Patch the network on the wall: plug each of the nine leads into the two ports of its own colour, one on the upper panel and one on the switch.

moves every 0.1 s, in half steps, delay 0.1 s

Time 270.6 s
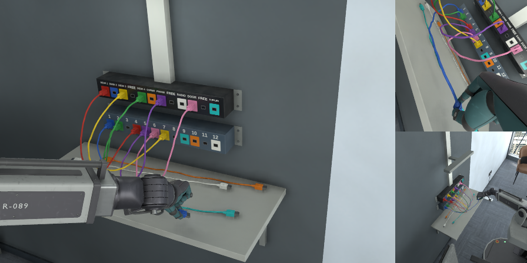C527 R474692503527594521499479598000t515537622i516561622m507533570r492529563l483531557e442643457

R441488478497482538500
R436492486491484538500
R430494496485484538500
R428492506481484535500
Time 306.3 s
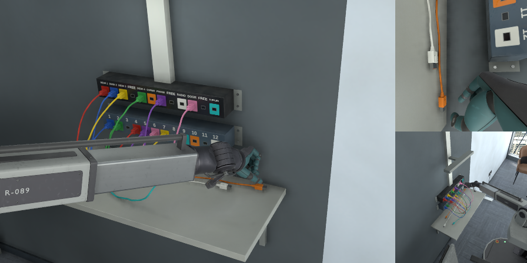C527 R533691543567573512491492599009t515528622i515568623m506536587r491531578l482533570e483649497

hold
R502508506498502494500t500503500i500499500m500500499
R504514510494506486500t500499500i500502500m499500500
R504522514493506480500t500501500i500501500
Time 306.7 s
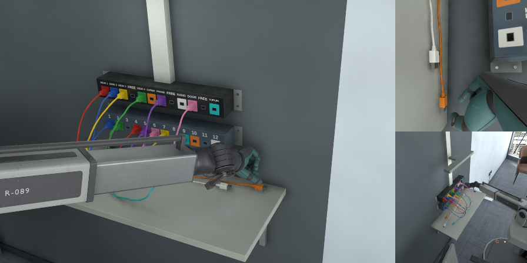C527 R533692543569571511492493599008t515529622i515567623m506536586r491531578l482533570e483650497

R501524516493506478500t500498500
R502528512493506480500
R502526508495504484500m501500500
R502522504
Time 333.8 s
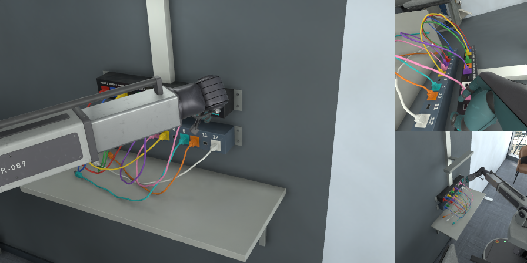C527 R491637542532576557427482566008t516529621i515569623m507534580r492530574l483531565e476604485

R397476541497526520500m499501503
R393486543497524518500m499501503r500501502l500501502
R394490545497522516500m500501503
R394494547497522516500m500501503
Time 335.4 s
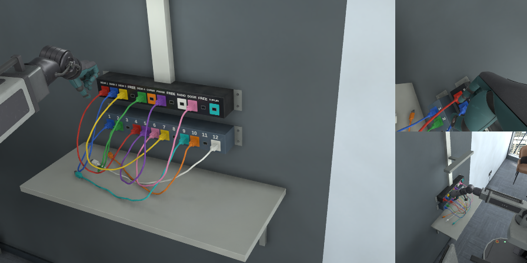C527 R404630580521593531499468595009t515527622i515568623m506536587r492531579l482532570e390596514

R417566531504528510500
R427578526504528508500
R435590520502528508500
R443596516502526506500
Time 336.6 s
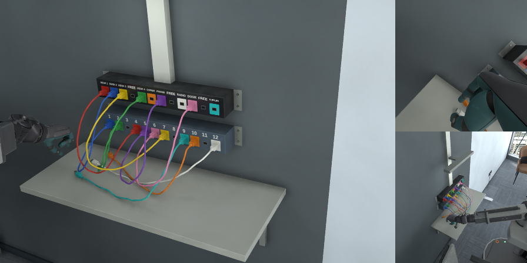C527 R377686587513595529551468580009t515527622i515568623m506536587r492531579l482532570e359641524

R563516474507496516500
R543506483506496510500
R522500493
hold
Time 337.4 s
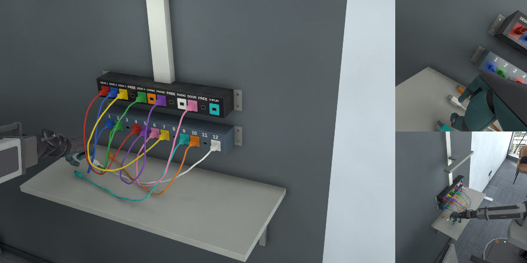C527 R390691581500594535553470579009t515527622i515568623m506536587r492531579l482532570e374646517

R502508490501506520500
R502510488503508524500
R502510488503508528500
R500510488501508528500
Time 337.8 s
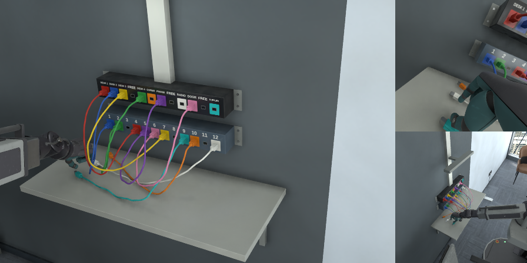C527 R389693579488592537561477576009t515527622i515568623m506536587r492531579l482532570e376646515

R500510490501508526500
R502510490501508526500
R504512490503506526500
R502514490503506526500
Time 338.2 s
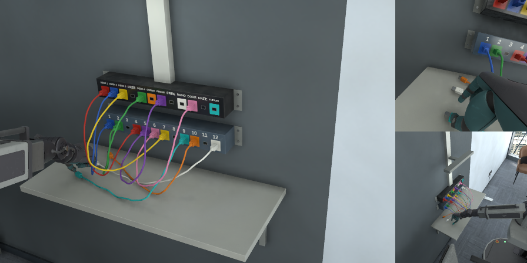C527 R389695577472588539568489572009t515527622i515568623m506536587r492531579l482532570e380647513

R502514492501506524500
R502516492501506520500
R502520494500504514500
R502522496
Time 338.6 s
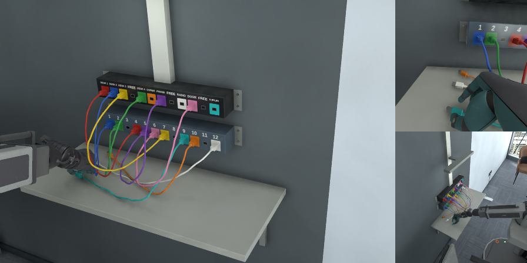C527 R388698576461582542572499569009t515527622i515568623m506536587r492531579l482532570e383650511

R502520498500500502500
R502520500
R502512500
R502504500
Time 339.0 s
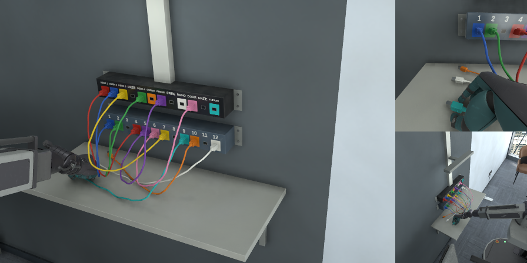C527 R388702575459581542572500569009t516528622i515568623m506536587r492531579l482532570e384654511

hold
Rt499502500
Rt499504500i500498500
hold
Rt499504500
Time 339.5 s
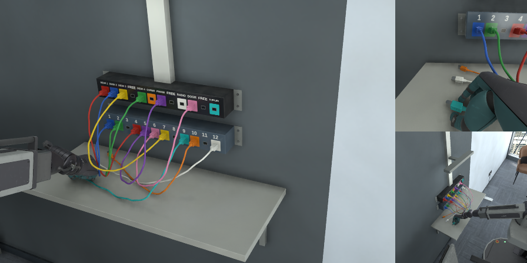C527 R388702575459581542572500569008t516529622i515567623m506536587r492531579l482532570e384654511

Rt499504500i501497500
Rt499504500
Rt498504500i500497500
Rt498504500i500496499
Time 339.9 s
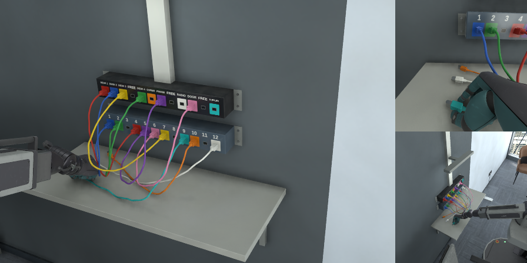C527 R388702575459581542572500569002t516533622i516564623m506536587r492531579l482532570e384654511

Rt498504500i500495499
Rt499504500
Rt499504498i500501500r500500499
Rt500513495i501491498m500499497r500499496l501499498
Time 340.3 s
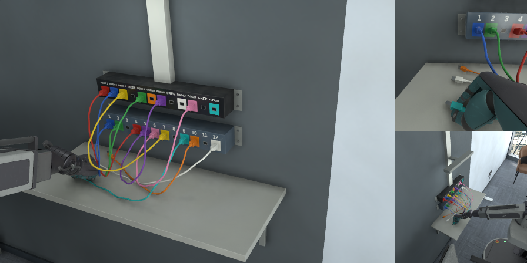C527 R388702575459581542572500569000t516535623i516561622m506536587r492531579l482532570e384654511

Rt501521490i503482494m500498496l501499496
Rt500515494i502486496m500498496r500499496l502499496
Rt500509497i501491498m500498496r500499496l502499496
Rm500498496r500499496l501499496
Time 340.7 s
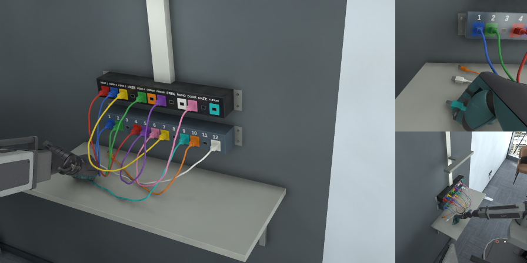C527 R388702575459581542572500569000t516538621i516561622m506534583r492530575l483531567e384654511

Rm500498496r500499496l501499496
Rt500510497m500499496r500499496l501499496
Ri502490498m500499496r500499496l501500497
Rm501499496r500499496l500500497
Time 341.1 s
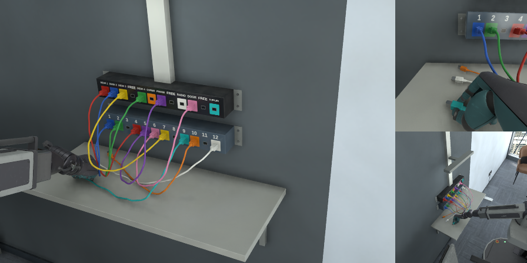C527 R388702575460581542572500569000t516537622i516562622m506532579r492529571l484530562e384654511

Rm501499496r500499496
Rt500511496m500499496r500499496
Ri501489497m500500497r500500496l500501499
R488500498500502500500t501515494i502485496m500500497
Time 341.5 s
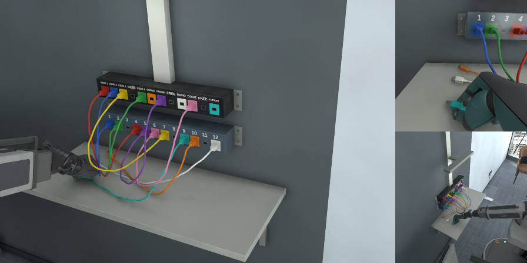C527 R388702575459581542572500569000t516538622i517562622m507531574r492528567l483530558e384654511

R472498493498506498500l500501499
R453496482488512494500t501515494m500501498r500501498
R441490470480516491500t501516494i502485496m500501498r500501498
R445486460474520491500t501519492i502481494
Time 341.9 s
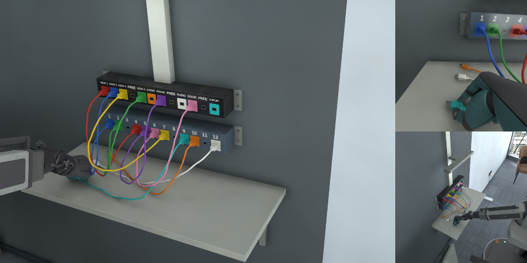C527 R382702573463583541575501566000t516538622i517561622m507532571r492528565l483531557e377653510

R455486457470522493500t502523490i503478493
R465486457468522493500t503526487i504475490
R469486457466520495500t504529485i505472489
R475484455464518497500t505532482i503469486
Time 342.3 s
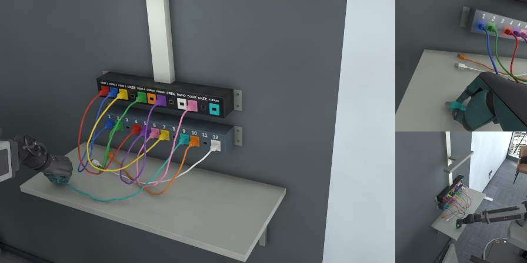C527 R372699564473592529584508553000t515538622i518560622m507533570r492529564l483531556e363644509

R484482453464516499500
R492480452462516501500
R498476450462516503500
R510474448464514507500
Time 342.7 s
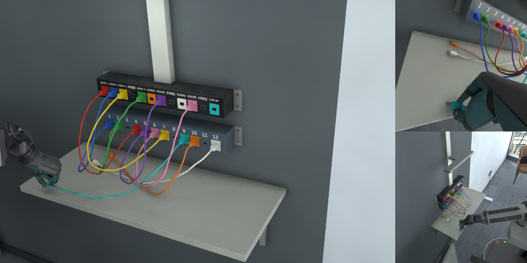C527 R368696554477597508591518539000t514538622i517561622m507533570r492529564l483531556e356637511

R526468445464512513500
R546464443465512519500
R562460442467510523500
R580458443475508527500
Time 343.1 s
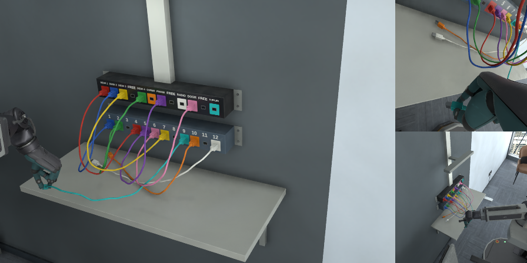C527 R373689541470595488592532523000t514538622i517561622m507533570r492529564l483531556e362629513

R590458447481510529500t507531483
R598462451489512530500
R604466455495512530500
R605474457503516528500
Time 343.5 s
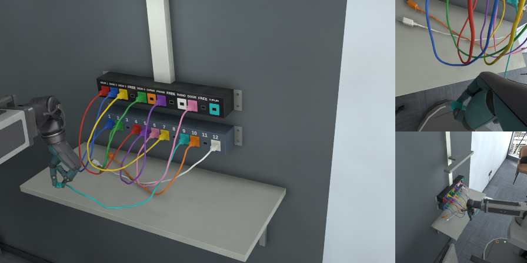C527 R389680529451584479585552511000t515538622i517561622m507533570r492529564l483531556e384621510

R607478459509522524500
R603484461513526518500t506527486i504474490r499500498
R599490465516530515500t505519492i502482495m500500499l501500500
R589492469518530513500t504518493i502484495
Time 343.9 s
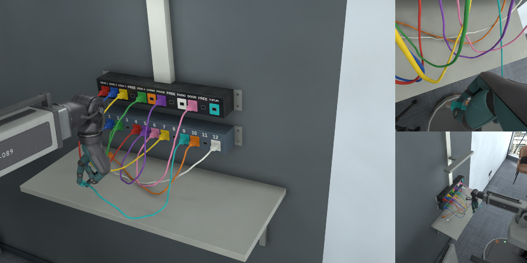C527 R410675521434575492575566503000t515538622i517561622m507533570r492529564l483531556e409618500

R583490471518532511500t503515494i502486496
R579486473518532509500t502516493
R575482474518532507500t502517493r500500499
R573474476518532507500
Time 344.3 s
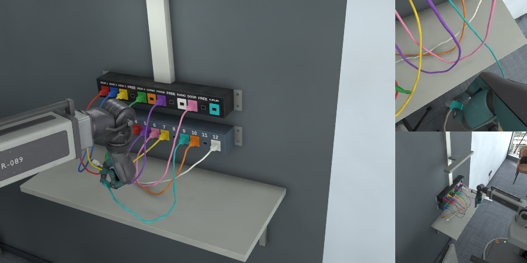C527 R428673515429568517569572496000t517537622i516560622m507532569r492529564l483531556e426618487

R571464478516534509500
R573448478514534512500
R571434478512530514500t501518493
R571420482511528516500
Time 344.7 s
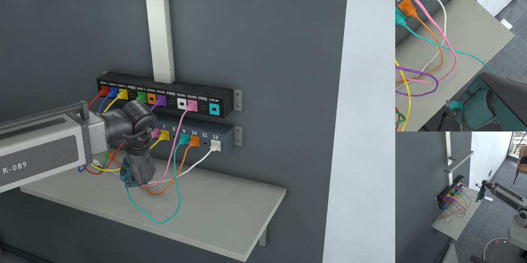C527 R443665511432560542562578489000t517537622i516560622m507532569r492529564l483531556e438613476

R566416488509526518500t502521491i503483495
R566414498507524522500t503524489i504479493l500500501
R566416506507522524500t503527486i504476491
R571426520509522526500t503530484i503473489
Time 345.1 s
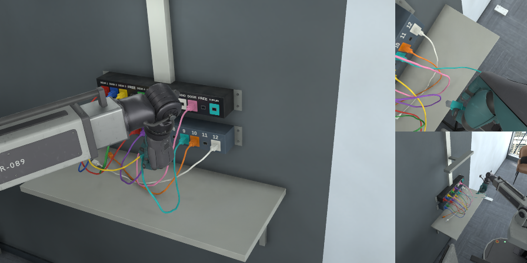C527 R457647509435548558548586484000t516537622i518560622m507532569r492529563l483531556e453602469

R575438532513522526500t505531482i501469486l501500501
R577462547515522527500t507531483i503468486
R578482557515524529500
R578504565515524527500t509531483
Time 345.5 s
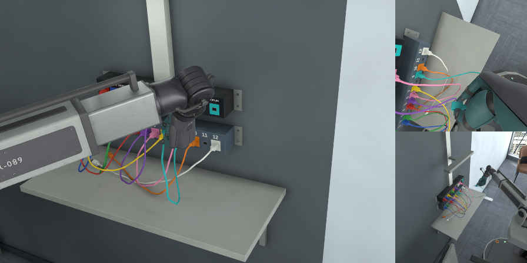C527 R472633515438530572529595485000t513539621i517561622m507532569r492529564l483531556e471596470

R576518573517524525500
R571528578517522523500
R567532580515520521500
R554530570511518516500
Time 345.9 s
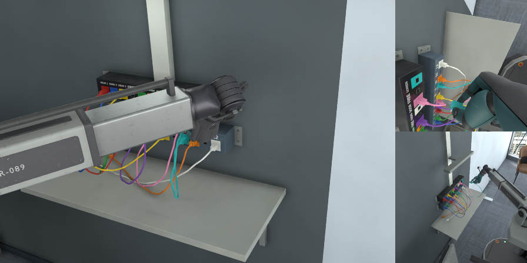C527 R488635529446510584509599493000t517538622i516561622m507532569r492529564l483531556e487604477

R536524555508512510500
R517514535504506504500t503531482
R505506516t502527486i505474490
R500500504500502500500t500519492i503482495l501500500
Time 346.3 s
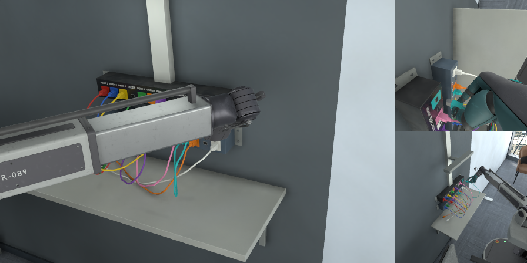C527 R497639541453500588500600499000t518538622i516561622m507532569r492529564l483531556e495612485

Rt499515494i502486496
hold
Rt500516493
hold
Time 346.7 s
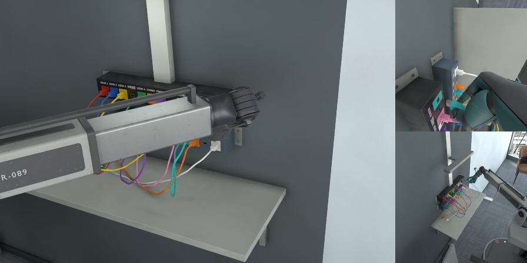C527 R497639541454500589500600500000t517537622i516561622m507532569r492529563l483531556e495612485

hold
hold
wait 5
R500502504
R506502514504500500500
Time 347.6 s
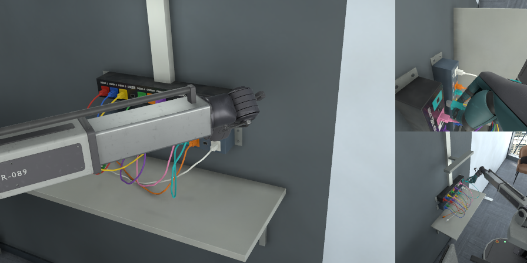C527 R497639541454500589500600500000t516537622i516561622m507532569r492529563l483531556e495612485

R513502526506500498500
R513502524
R507502516502500500500
R506500512
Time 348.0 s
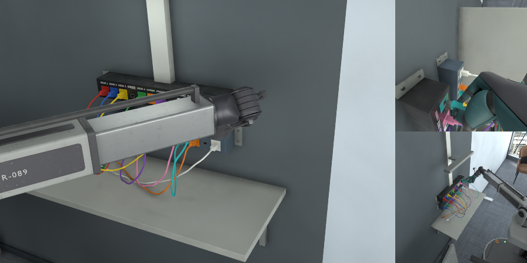C527 R499639545454498589501600502000t516537622i516561622m507532569r492529563l483531556e497613488

R506500512
R504500510
hold
Rt502518492i503484495l500500501
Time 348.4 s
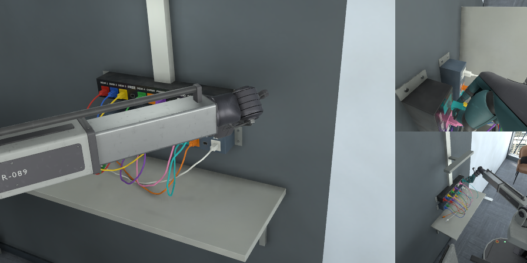C527 R500639547454498589500600503000t515538622i516561622m507532569r492529563l483531556e498613489

Rt502521491i503481494
Rt503524489i504477492
Rt504527486i505472489m500500501l501500501
R502498506496500504500t505532482i506467486
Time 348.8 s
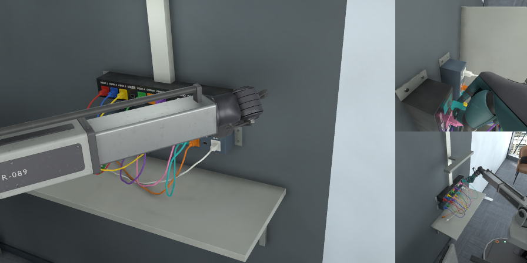C527 R500639547454498589500600503000t515538622i516561622m507532569r492529563l483531556e498613489

R504496510488500512500t505534479i507464483
R506496514486500514500
R505496518486500514500t506533480
R505496518488500512500
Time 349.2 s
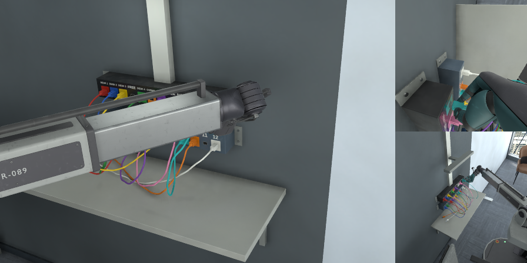C527 R501639548454501589493600495000t512540621i516562622m507532570r492529564l483531556e500611492

R507496520490500512500
R507496522492500510500
R507498524494500508500t509531482
R505498520496500504500
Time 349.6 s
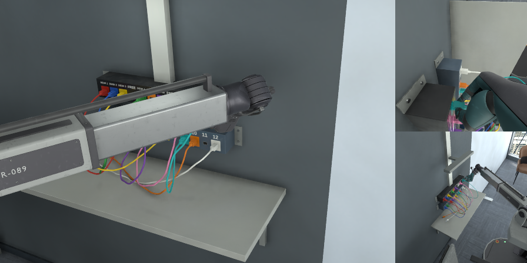C527 R502638550453504588486598488000t511541620i516563622m507532570r492529564l483531556e504609496

Rt509531482m500500499
R501500518
hold
hold
R496502508510502490500
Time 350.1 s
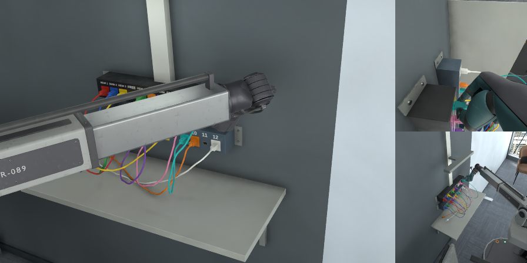C527 R503638550453505588484598486000t509542620i516563622m507533570r492529564l483531556e505609497

R492504500519502483500t508524488i505470489
R492506498521500481500t502509497i502490498r500500499
R494506498517500483500t498501499i500501500r500501500l500501500
R496506500510500488500t497501499i499502500r499500500l499500500
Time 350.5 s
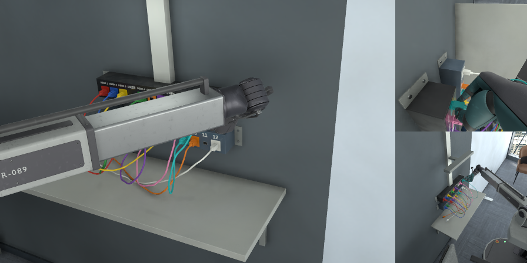C527 R502638549454501589493600495000t512540621i517563622m507532570r492529564l483531556e502611494

R498504498506500494500t497502498i499502500r499500500l500499500
R505502482t497502498i499502500r500499500l501500500
R513498464500500498500t497501498i499503500l501500500
R520480453496498492500t500496499i499504500m500500504r500500503l501500504
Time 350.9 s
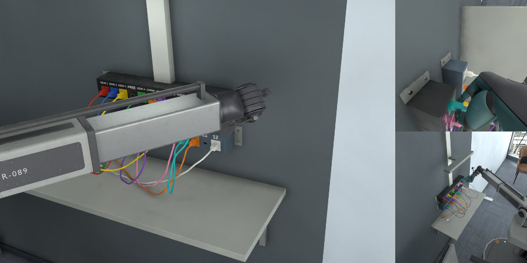C527 R502639548454498589498600501000t510537621i516565623m507532570r492529564l482531556e500612491

R518458453493494484500t503494501i500502500m500501508l500499505
R491442478489488476500t505491502i500503500m500500509r499502509l500501507
R460434507487486472500t504493502m499502509l500500507
R435438528485484469500i500501500m499502506r500501504l500502508
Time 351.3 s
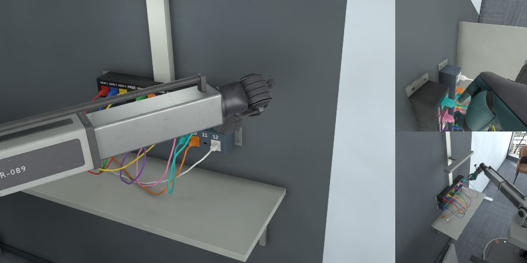C527 R504632539450508586509600496003t512532621i515568623m507533576r492529569l482530560e500603485

R423446535487484468500t502498500i500499500m499503505r500501503l500501505
R411460541487484468500t501499500m500501503r500501503l500502504
R403472543487484470500m500501503r500501503
R398484545487484470500m500501503r500501503l500501502
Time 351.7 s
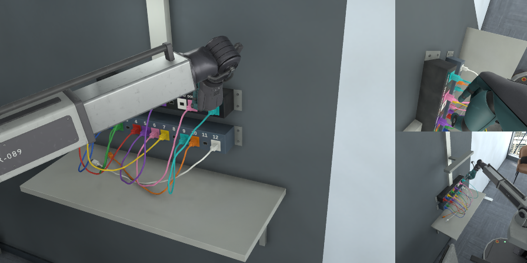C527 R488621545445529579533594489009t515528622i515568623m506535583r492531575l482532567e483587494

R398494545489484472500l500500502
R398504545489484474500
R398510545491484476500m500500501
R396514547491484474500l500500501
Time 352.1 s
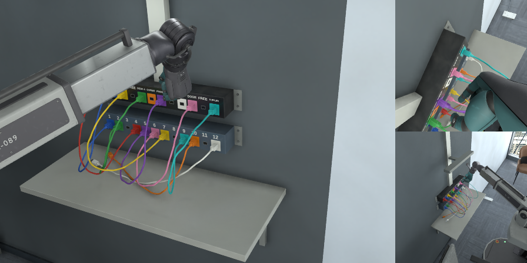C527 R467620554445547569553584486009t515528622i515568623m506536586r492532578l482532570e459581505

R398516547489486474500
R400516549489486476500
R402516551489484476500
R402514555489484476500
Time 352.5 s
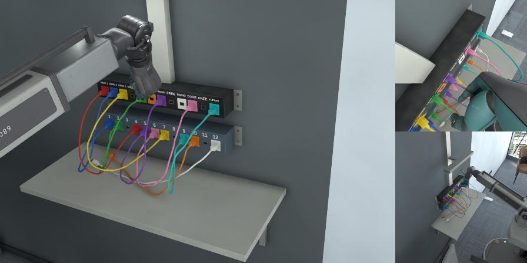C527 R445624564448562559569571486009t515528622i515568623m506536587r492532578l482532570e435581516

R402512555489484474500
R404510559489484474500
R406510561489484474500
R406510565489484472500
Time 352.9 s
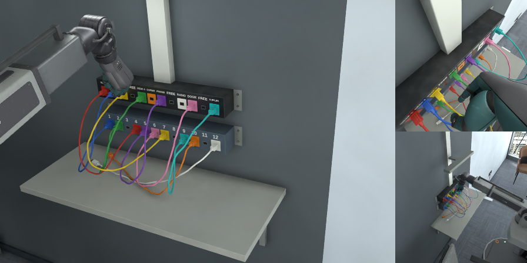C527 R425627575455576548583555490009t515528622i515568623m506536587r492532578l482532570e413581529

R408512565489484470500
R410516567487482470500
R416522567489482470500
R424536564491482470500
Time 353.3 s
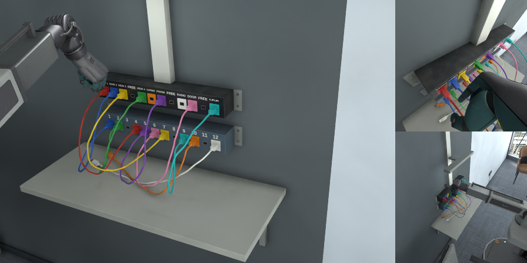C527 R406630588468588535593535496009t515528622i515568623m506536587r492532578l482532570e389583545

R432552560491480470500
R446570552493480470500
R461586543495480470500
R475596533499482470500
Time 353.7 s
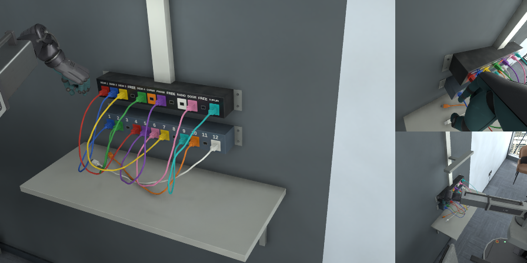C527 R392641601485595526599514508009t515528622i515568623m506536587r492532578l482532570e370594557

R485604526501482470500
R495608518501482470500
R502610514501482470500
R510610506503482470500
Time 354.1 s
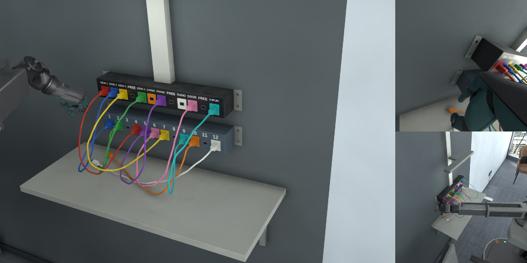C527 R388662607503597524597492521009t515528622i515568623m506536587r492532578l482532571e360617560

R518608501507482472500
R530600487509482476500
R541590477511482480500
R541564471510486486500
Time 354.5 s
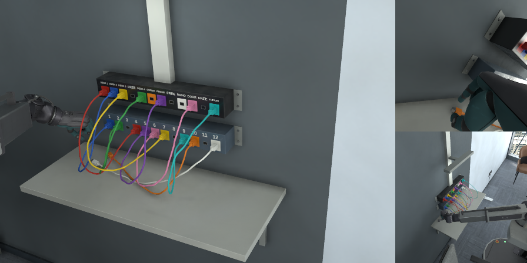C527 R392684607519594529590471532009t515528622i515568623m506536587r492532578l482532571e358642556

R535534473510490494500
R523512481
hold
hold
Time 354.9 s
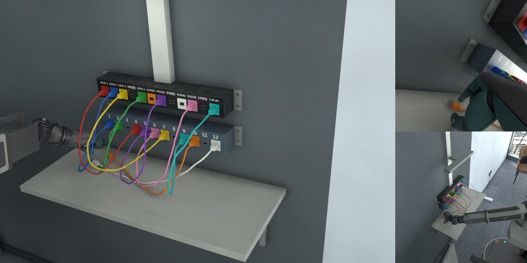C527 R399693602523590536585464537009t515528622i515568623m506536587r492532578l482532571e364652547

hold
hold
R504500500
R506500500
hold
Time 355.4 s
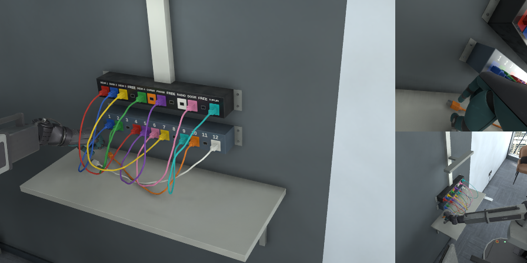C527 R399693602523590536585464537009t515528622i515568623m506536587r492532578l482532571e364652547

hold
hold
R512504502504498506500
R522508505508498514500
R530512507511498522500
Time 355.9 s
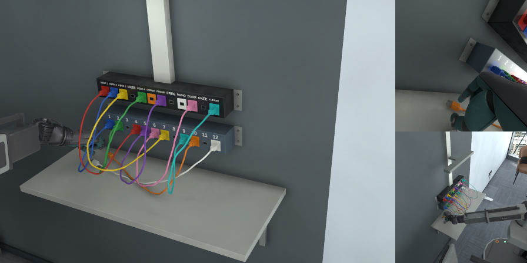C527 R400694603521590537586465537009t515528622i515568623m506536587r492532578l482532571e365652546

R532514507513496528500
R534516505515494531500
R530514505515494531500
R522512505511496524500
